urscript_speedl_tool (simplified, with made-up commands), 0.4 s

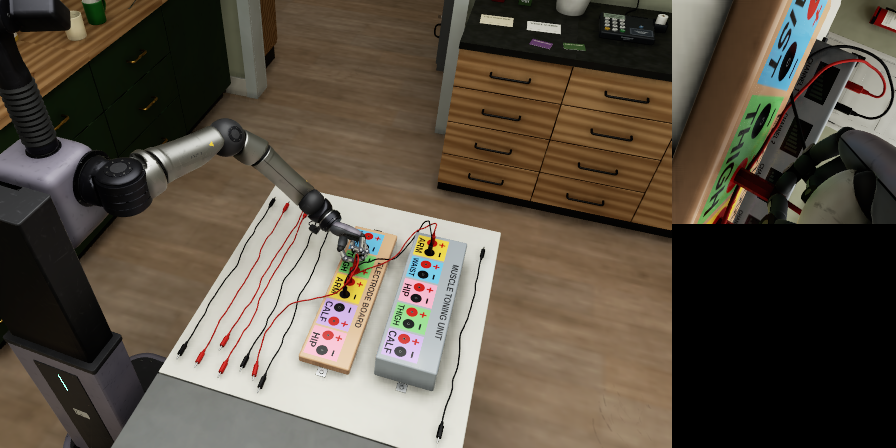R 60 1129 1021, 13 50 -85, 99 -2 14, 0, tips 14 31 89, 16 46 90, 6 38 53, -9 36 47. Base. Camera 1185, 0 69 72, 100 -1 0

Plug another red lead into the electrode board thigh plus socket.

speedl(in_tool([-0.040, 0.004, -0.030, -0.02, -0.01, 0.04]), a=5)
rq_move(253)
set_thumb([-0.003, -0.015, 0.008])
set_index([-0.005, 0.016, 0.009])
set_middle([0.000, 0.000, 0.000])
set_ring([0.000, 0.000, 0.000])
set_base([0.000, 0.000, 0.000])
